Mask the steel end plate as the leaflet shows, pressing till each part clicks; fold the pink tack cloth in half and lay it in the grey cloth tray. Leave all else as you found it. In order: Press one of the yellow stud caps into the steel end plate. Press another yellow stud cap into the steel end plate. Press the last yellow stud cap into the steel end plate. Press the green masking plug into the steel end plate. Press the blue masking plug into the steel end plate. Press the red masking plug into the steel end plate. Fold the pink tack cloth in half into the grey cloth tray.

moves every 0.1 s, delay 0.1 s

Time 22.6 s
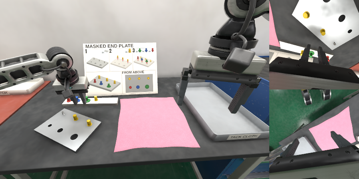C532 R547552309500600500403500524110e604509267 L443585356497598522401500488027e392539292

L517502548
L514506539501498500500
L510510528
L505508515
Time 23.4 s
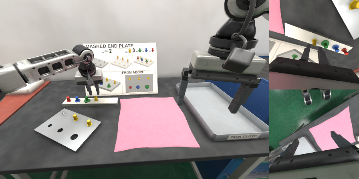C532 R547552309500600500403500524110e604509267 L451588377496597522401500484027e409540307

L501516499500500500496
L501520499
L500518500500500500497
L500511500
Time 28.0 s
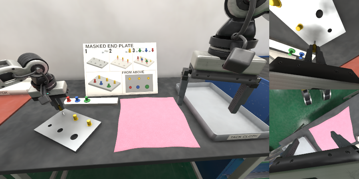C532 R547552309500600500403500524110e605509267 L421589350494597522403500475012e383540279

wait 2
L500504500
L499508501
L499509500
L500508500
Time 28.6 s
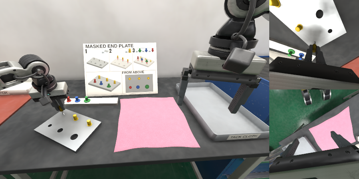C532 R547552309500600500403500524110e604509267 L421591350494597522403500475012e383540279

L500508500
L500509500
L500509500500500500496
L500507500500500500509
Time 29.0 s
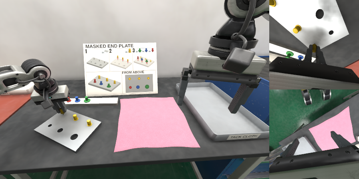C532 R547552309500600500403500524110e604509267 L421594350494597522403500475013e383541279

L500504500
L500501500500500500509
L500500500500500500509
L500500500500500500509
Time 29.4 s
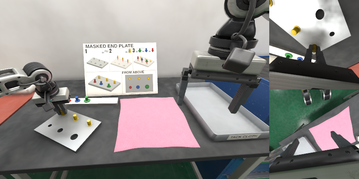C532 R547552309500600500403500524110e605509267 L421596350494597522403500475014e383541279

hold
L500500500500500500509
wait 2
L500503500500500500507
L500507500
L500510500
L500511501
L500512501
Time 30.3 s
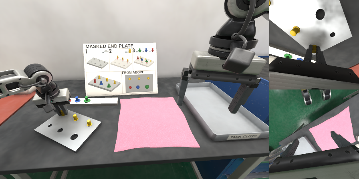C532 R547552309500600500403500524110e604509267 L421598350494597522403500475014e383542279

L500515501
hold
hold
L500509500
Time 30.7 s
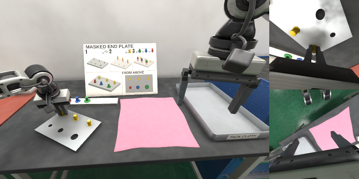C532 R547552309500600500403500524110e604509268 L421598351494597523403500475014e383542280

L500503500
L500502500
hold
hold
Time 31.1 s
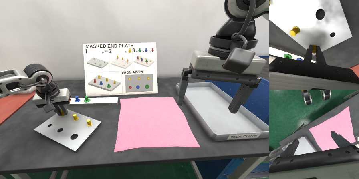C532 R547552309500600500403500524110e604509267 L421598350494597522403500475014e383542279

hold
L500500500
L500499500
hold
hold
L500499500500500500513
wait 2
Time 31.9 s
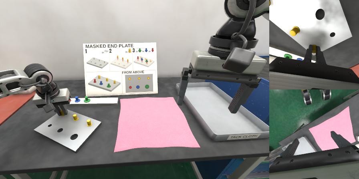C532 R547552309500600500403500524110e605509267 L421598350494598521403500475019e383542279

hold
L500500500
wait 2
L500488500
L501475502
L507471509501500500500e504493510
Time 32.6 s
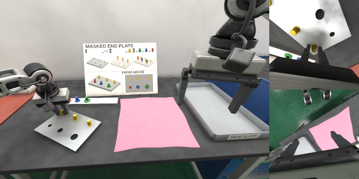C532 R547552309500600500403500524110e605509267 L421596350494598521403500475027e383541279

L513475519503500501500e509494518
L521485529504500501500e516497527
L526495536505501501500e522500533
L528499540506501502500e526501533
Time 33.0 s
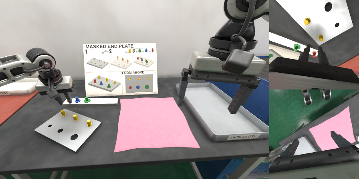C532 R547553309500600500403500524110e605509267 L426586357494597525403500475027e387540286

L527501538505500502500e526501530
L522505530504500501500e522501523
L515509521504500500500
L507508511
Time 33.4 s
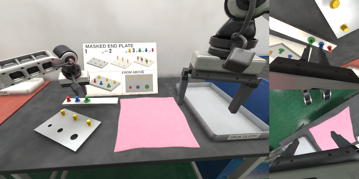C532 R547552309500600500403500524110e604509267 L438586373492595531403499476027e398539299

hold
hold
hold
L500508499500501500497
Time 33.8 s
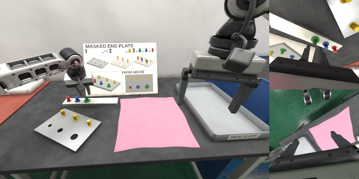C532 R547552309500600500403500524110e605509267 L439588376492594533403500476027e400540300

L500516499
L500520499500500500497
L500518500
L500511500
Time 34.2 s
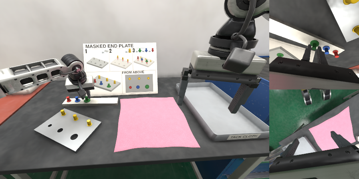C532 R547552309500600500403500524110e605509267 L439594375492594533403500476021e400542300

hold
hold
L500500500500500500497
hold
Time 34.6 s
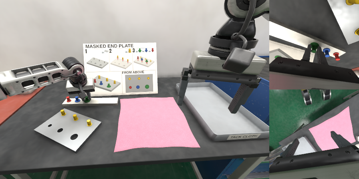C532 R547552309500600500403500524110e604509267 L439596375492594533403500476018e400543300

L500500500500500500497
hold
L500500500500500500497
hold
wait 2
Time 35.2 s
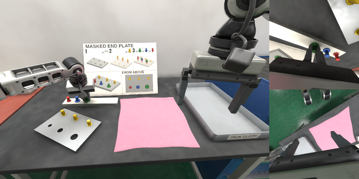C532 R547552309500600500403500524110e605509267 L439596375492594533403500476014e400543300

L500485500500500500497
L500472498500499500500
L502468487500497500500
L503474474500493500500
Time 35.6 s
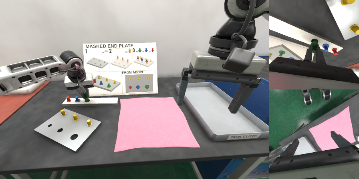C532 R547552309500600500403500524110e604509267 L439589374492594533403500475013e399541300

L504484461500490500500
L505494452500488500500
L506500448499487500500
L506501447499486500500
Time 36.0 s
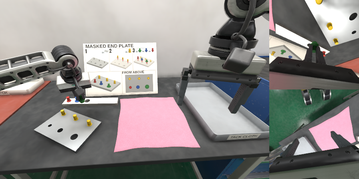C532 R547552309500600500403500524110e605509267 L442583357487594532408500461013e394539295

L506501447499486500500
L506501447499486500500
L506501447499486500500
L506503450499487500500e497497496
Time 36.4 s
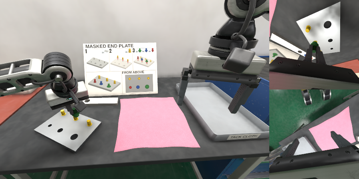C532 R547552309500600500403500524110e605509267 L444583334480594529418500443013e390539290

L504512463499491500500
L502521479499495500500
L501517491
L501506497500499500500
